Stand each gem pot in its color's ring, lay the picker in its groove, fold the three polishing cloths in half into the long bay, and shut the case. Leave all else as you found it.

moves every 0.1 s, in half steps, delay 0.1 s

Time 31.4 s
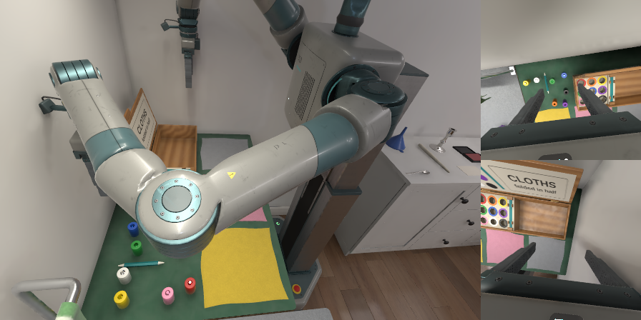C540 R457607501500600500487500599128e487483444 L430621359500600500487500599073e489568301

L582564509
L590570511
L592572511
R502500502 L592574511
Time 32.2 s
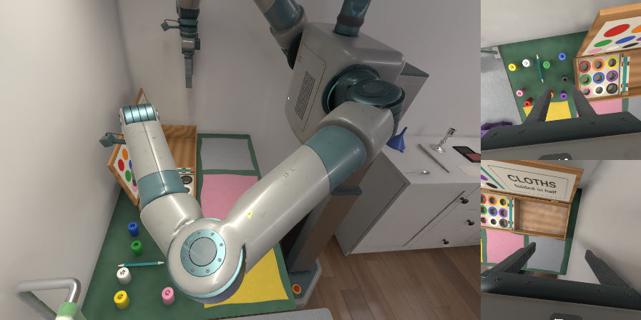C540 R457607501500600500487500599128e487483444 L455642362500600500487500599051e500583292

L590574511
L590574511
L582580511
L566590511
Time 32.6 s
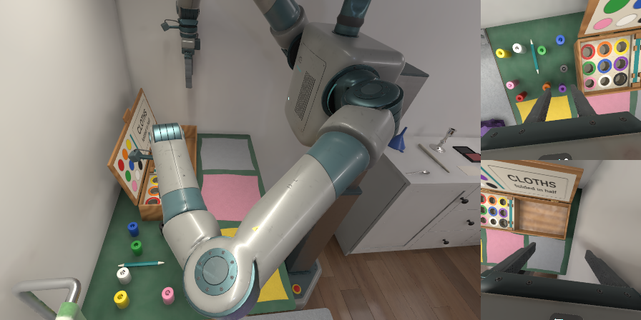C540 R457607501500600500487500599128e487483444 L468654364500600500487500599051e506589289

L544588507
L526574505
L513550501
L504528501
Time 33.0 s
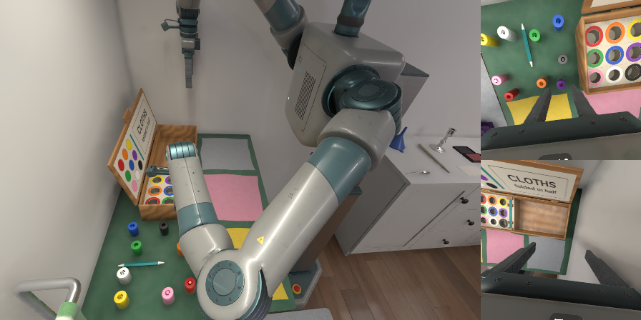C540 R457607501500600500487500599128e487483444 L475667365500600500487500599051e511597288

hold
hold
hold
hold
hold
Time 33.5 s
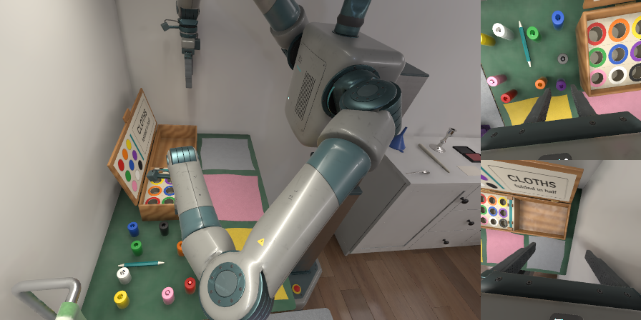C540 R457607501500600500487500599128e487483444 L475669365500600500487500599051e512599289

hold
L502496502
L505496503
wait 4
L502508502
L500518502
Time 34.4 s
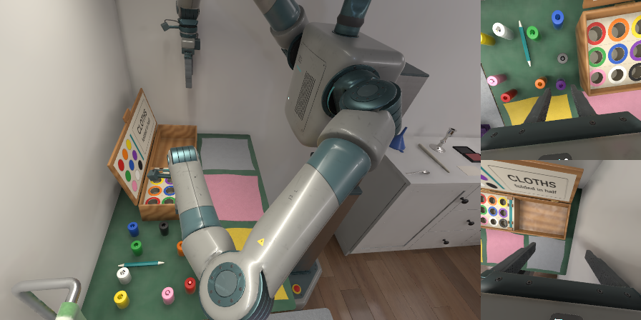C540 R457607501500600500487500599128e487483444 L476669365500600500487500599051e512599289

L500534502
L500544502
L503550503
L501550504
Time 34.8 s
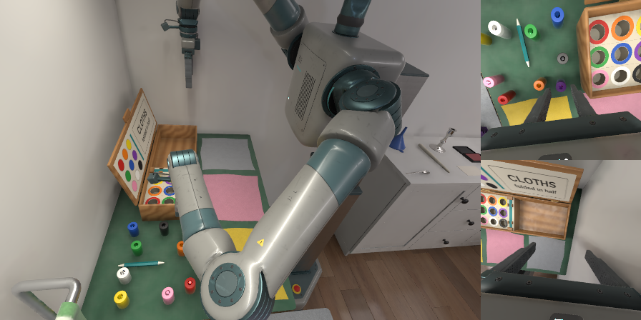C540 R457607501500600500487500599128e487483444 L475673365501600500487500599051e513601289

L500542502
L500534502
L502520502
hold
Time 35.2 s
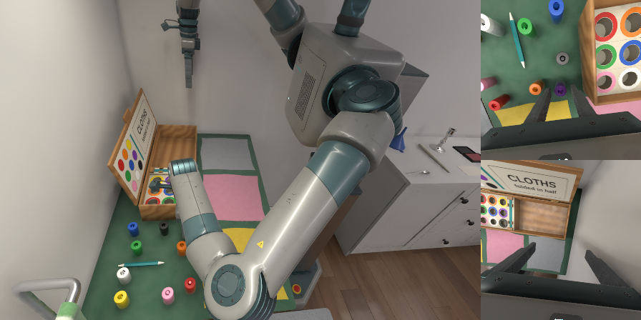C540 R457607501500600500487500599128e487483444 L475681365500600500487500599051e514604290

hold
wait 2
L500498502500500500495
hold
L500498502500500500495
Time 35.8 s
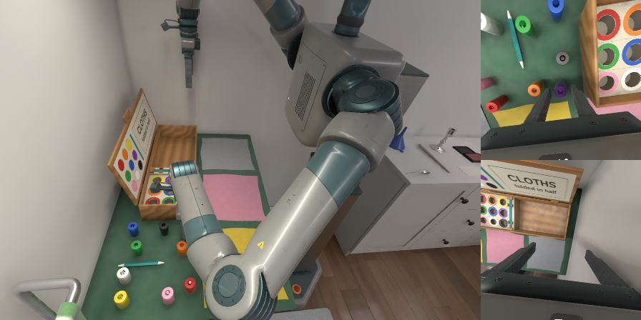C540 R457607501500600500487500599128e487483444 L475682365500600500487500599051e514605291

hold
hold
L502498502500500500495
hold
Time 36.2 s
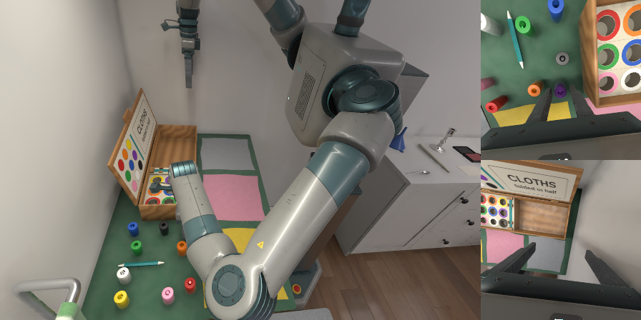C540 R457607501500600500487500599128e487483444 L475682365500600500487500599041e514605291

L502498502500500500495
hold
L502498500500500502495
hold
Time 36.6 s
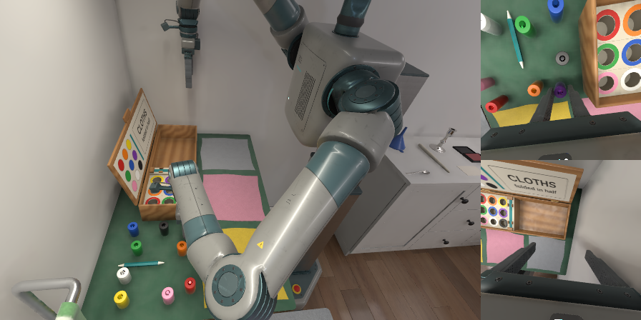C540 R457607501500600500487500599128e487483444 L475682365500600500487500599031e514605291

L502498500498500500495
hold
L502498502500500500495
L500498502500500500500
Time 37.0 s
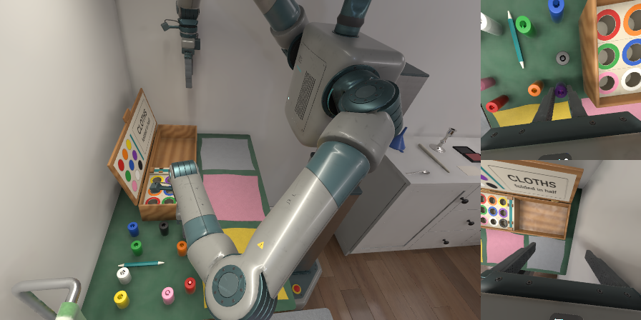C540 R457607501500600500487500599128e487483444 L475682365500600500487500599030e514605291

L502498502500500500504
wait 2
L502478502e491484498
L500454502
L500422502
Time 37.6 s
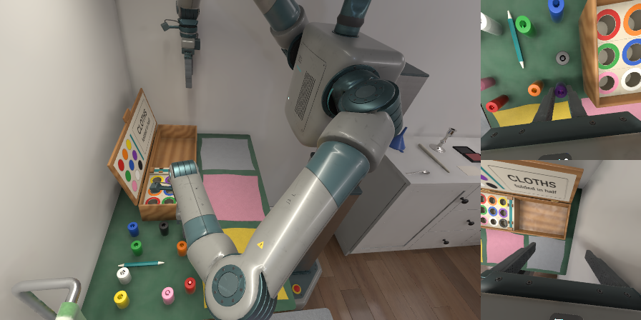C540 R457607501500600500487500599128e487483444 L476682365500600500487500599030e514605291

L500400502
L502388502
L499384506
L491398526
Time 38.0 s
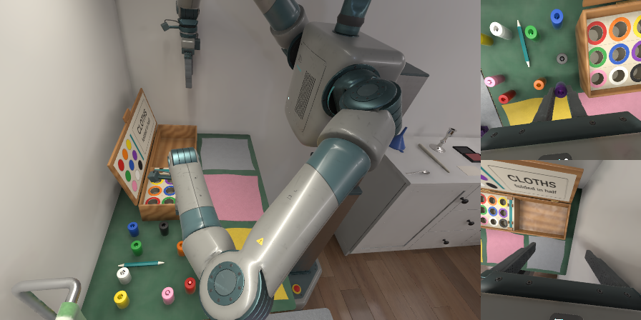C540 R457607501500600500487500599128e487483444 L475669366500600500487500599030e512599289

L478416552
L468446578
L459470597e422496586
L455486606
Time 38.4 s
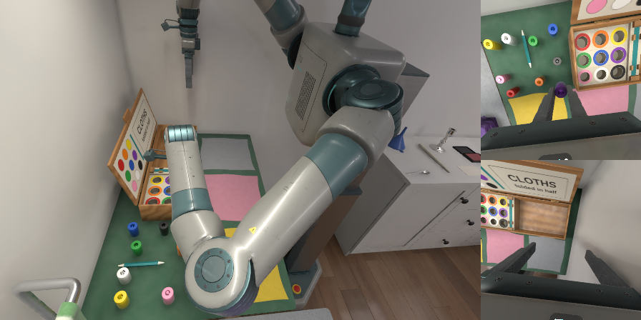C540 R457607501500600500487500599128e487483444 L473655371500600500487500599030e504594293

L454494610
L452496610
L454498610
L452498610
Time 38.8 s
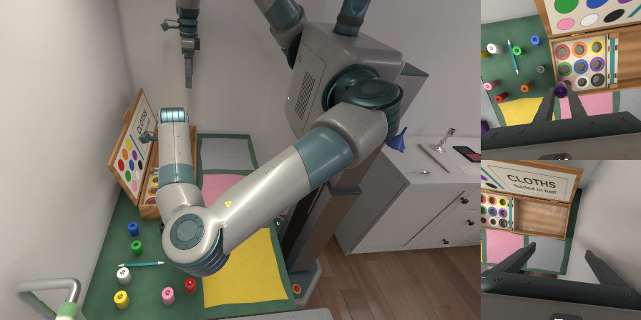C540 R457607501500600500487500599128e487483444 L465654387501600500487501599030e493594308

L452498610
L452500610
L455506606
L462530590
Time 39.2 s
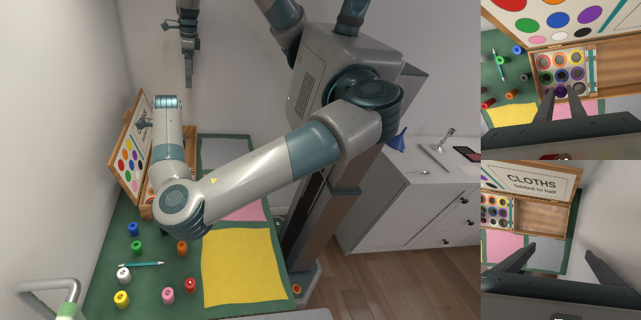C540 R457607501500600500487500599128e487483444 L457654404501600499487501599030e485595325

L471554567e488520570
L484566540e501526541
L494560520
L499540506
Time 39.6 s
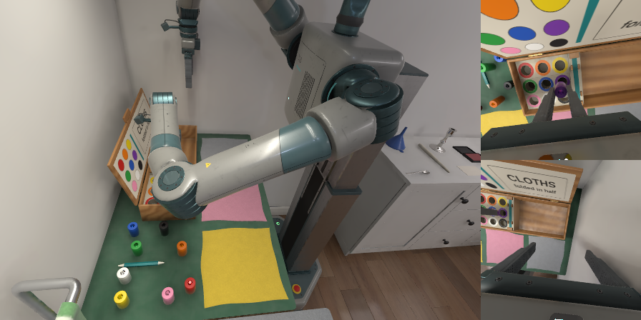C540 R457607501500600500487500599128e487483444 L452660416501600499487501599030e481597337

hold
L502506500
hold
hold
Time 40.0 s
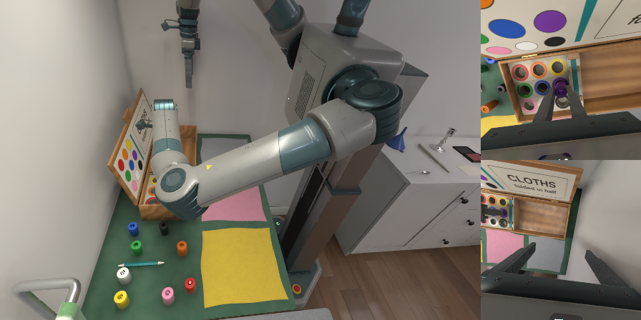C540 R457607501500600500487500599128e487483444 L452665417500600500487500599030e482600338

hold
hold
hold
L503498497
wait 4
L502508500
L502518500
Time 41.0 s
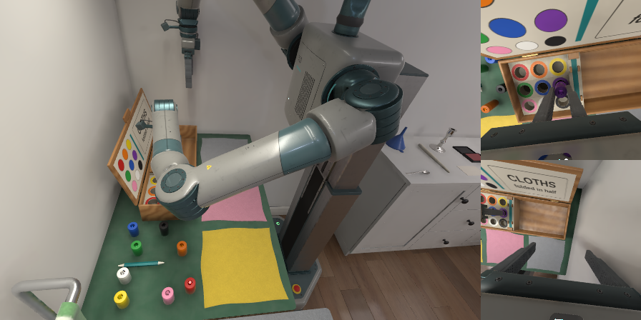C540 R457607501500600500487500599128e487483444 L452665416500600500487500599030e482600338

L502532500
L500538500
L500536500
L502530500
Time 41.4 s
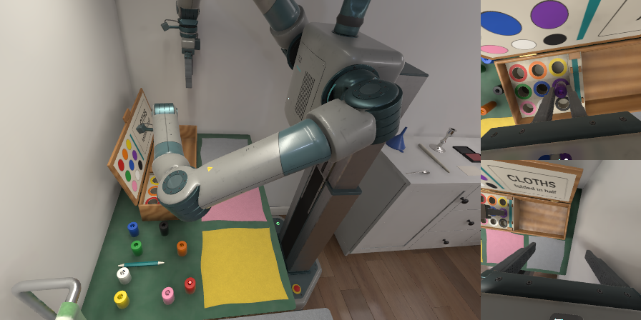C540 R457607501500600500487500599128e487483444 L452669416501600500487500599030e483602338

L502518500500500502500
hold
hold
hold
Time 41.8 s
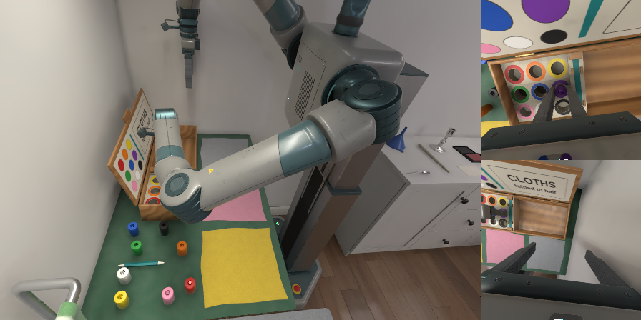C540 R457607501500600500487500599128e487483444 L452673416500600500487500599030e484604338

hold
L502502500500500500510
L502502500500500500509
L502500500
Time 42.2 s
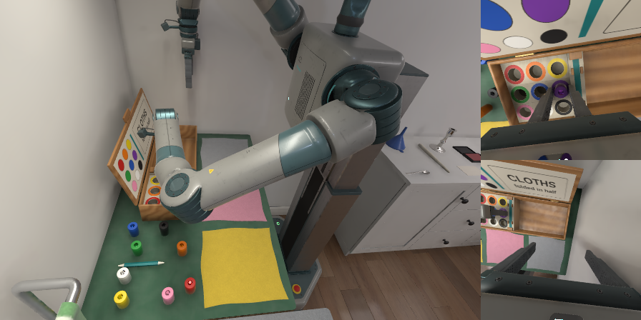C540 R457607501500600500487500599128e487483444 L451673416500600500487500599040e484604338

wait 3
L502476500
L501452496
L502428481
L505422458
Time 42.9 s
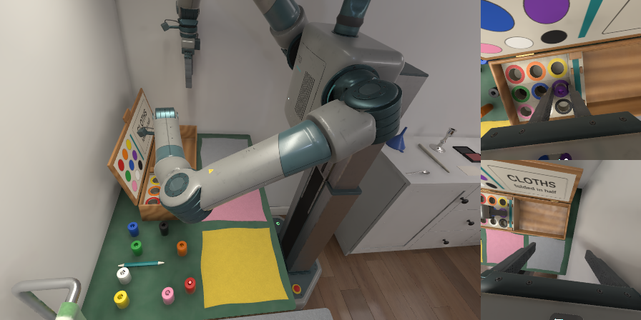C540 R457607501500600500487500599128e487483444 L451671416500600500487500599039e484603338

L509440427e504466432
L509464400e517472408
L510488383
L511498377
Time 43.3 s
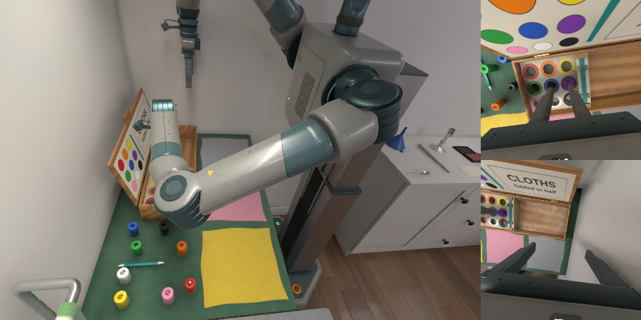C540 R457607501500600500487500599128e487483444 L452661408499600500487500599039e484598329

L510502375
L510504375
L510506375
L511510377
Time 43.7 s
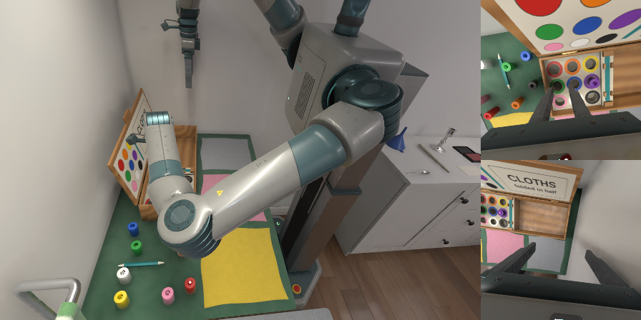C540 R457607501500600500487500599128e487483444 L453662389500600500487500599039e491596313

L511528387
L510550404
L507580435e542522465
L505598464e529534490
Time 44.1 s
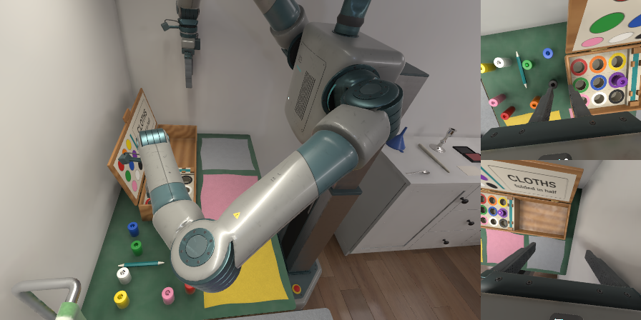C540 R457607501500600500487500599128e487483444 L455665371500600500487500599039e500596299

L503594485
L501574496
L502546500
hold
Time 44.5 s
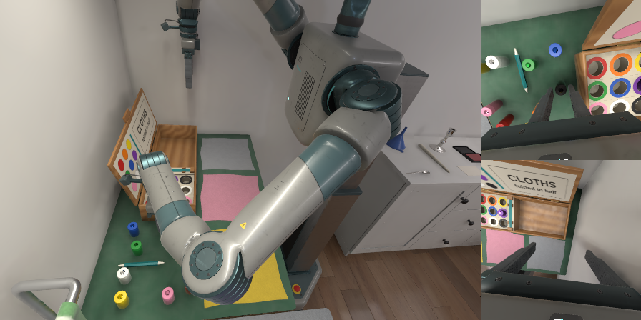C540 R457607501500600500487500599128e487483444 L455679366500600500487500599039e504601298

hold
hold
hold
hold
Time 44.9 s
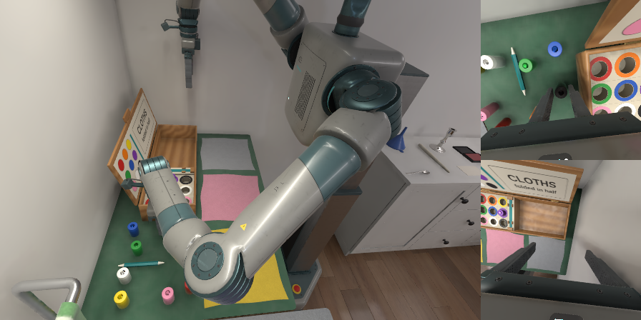C540 R457607501500600500487500599128e487483444 L455682366500600500487500599039e504602298

hold
hold
L501498504
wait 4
L502496500500500500495
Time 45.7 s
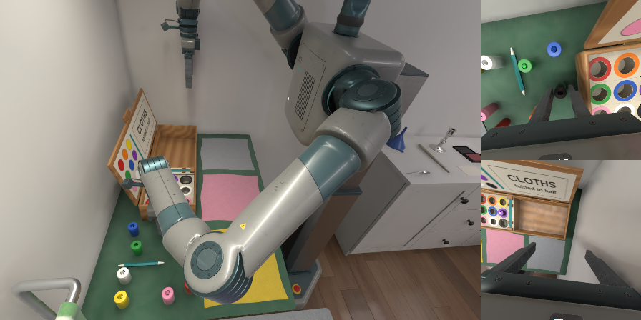C540 R457607501500600500487500599128e487483444 L455682367500600500487500599039e504602299

hold
L502496500500500500495
L502498502
L500498502500500500495
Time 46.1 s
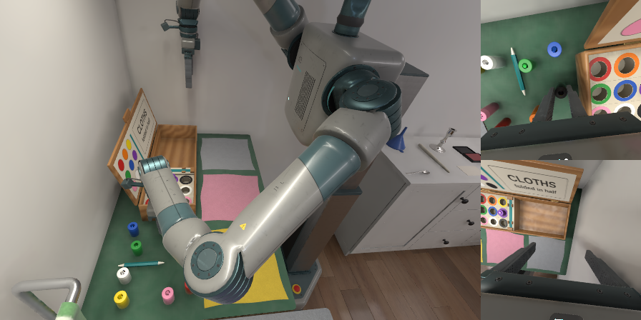C540 R457607501500600500487500599128e487483444 L455682367500600500487500599030e504602299

hold
L502498502500500500495
hold
L502498502500500500504
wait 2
L502476502
L502450502
L500418500
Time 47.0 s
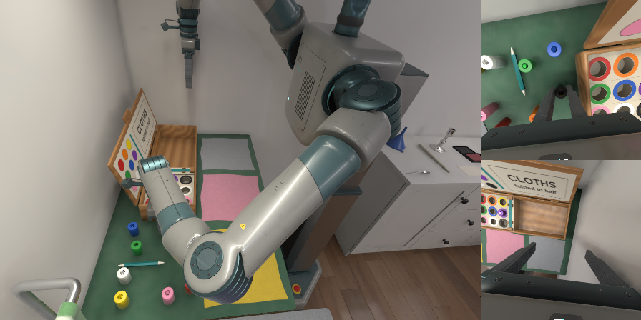C540 R457607501500600500487500599128e487483444 L455681367500600500487500599030e504602299

L502396500
L503382503
L505378513e472442496
L510396539
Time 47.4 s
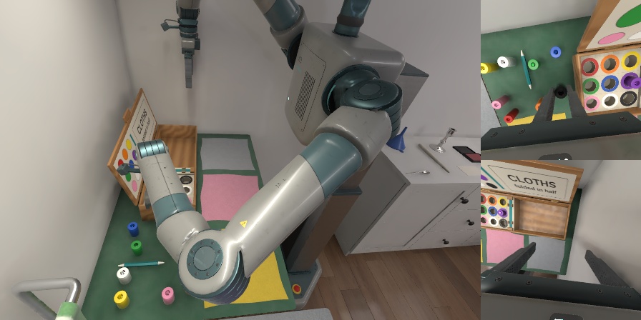C540 R457607501500600500487500599128e487483444 L455666367500600500487500599030e503596296

L517424568
L523454597
L525476615
L526488623
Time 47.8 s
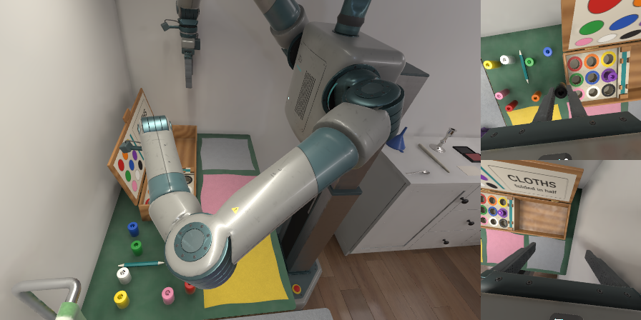C540 R457607501500600500487500599128e487483444 L457654377500600500487500599030e497591300

L527496625
L529498625
L529498625e457516603
L529500625e459514605
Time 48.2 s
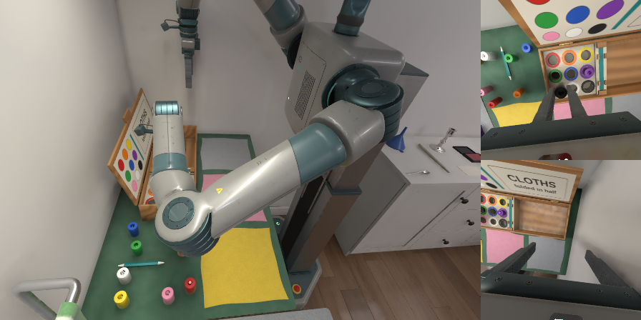C540 R457607501500600500487500599128e487483444 L461654396500600500487500599030e489594314

L528504623
L524528605
L519554582
L513566550
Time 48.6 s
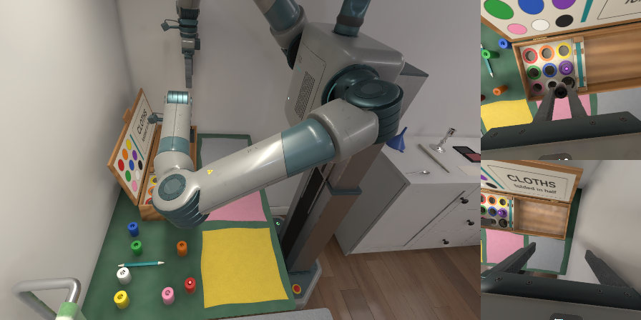C540 R457607501500600500487500599128e487483444 L464656413500600499487501599030e483597330

L508560527502500502500
L504542509
hold
hold
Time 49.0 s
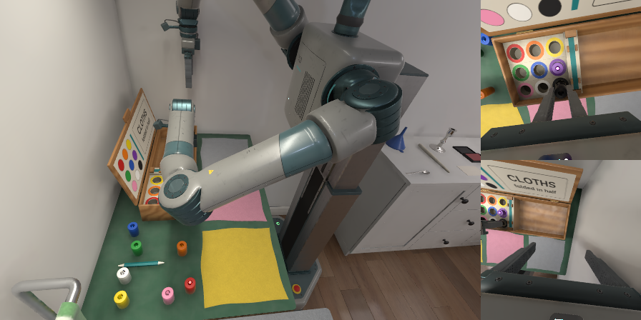C540 R457607501500600500487500599128e487483444 L465665418500600500487500599030e484602336

hold
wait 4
L503498497
hold
hold
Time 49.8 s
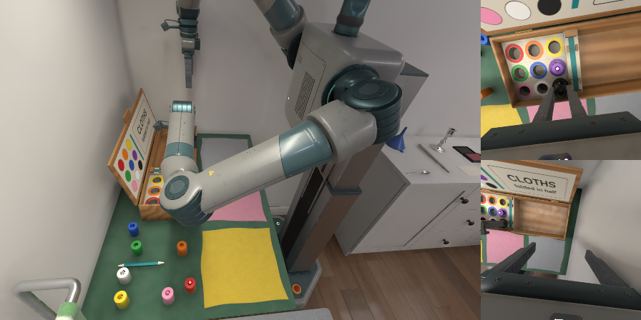C540 R457607501500600500487500599128e487483444 L465666418500600500487500599030e485603336

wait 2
L502506500
L502516500
L502530500
L502538500
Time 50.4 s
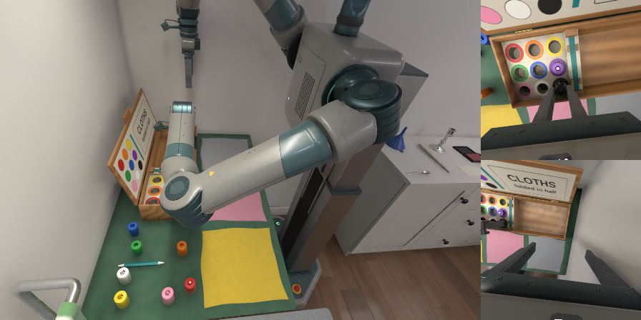C540 R457607501500600500487500599128e487483444 L465666418500600500487500599030e485604336

L502536500
L502528500
L502516500
hold
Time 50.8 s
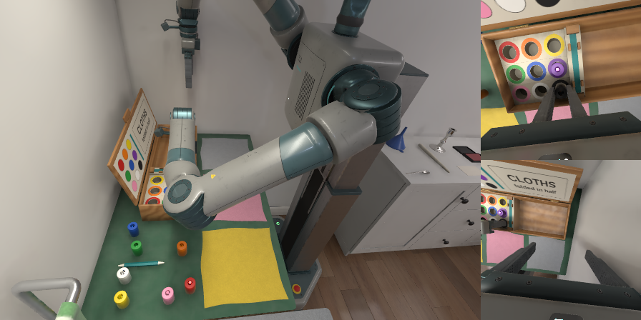C540 R457607501500600500487500599128e487483444 L465672418500600500487500599030e486606336

hold
hold
hold
L502498500500500500510
L502498500500500500507
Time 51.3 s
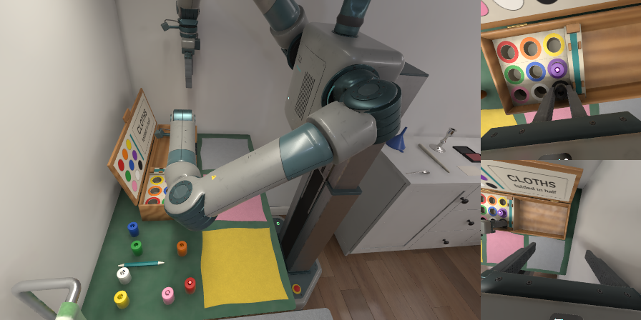C540 R457607501500600500487500599128e487483444 L465673418500600500487500599030e487607336

hold
hold
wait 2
L502476500
L503454497
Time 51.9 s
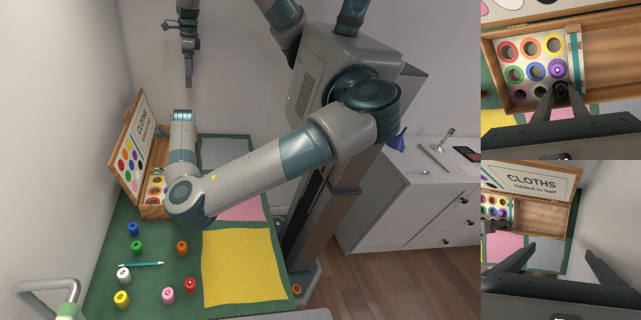C540 R457607501500600500487500599128e487483444 L465673418500600500487500599037e487607336

L504430481e485462479
L507424456
L510440424
L514464401
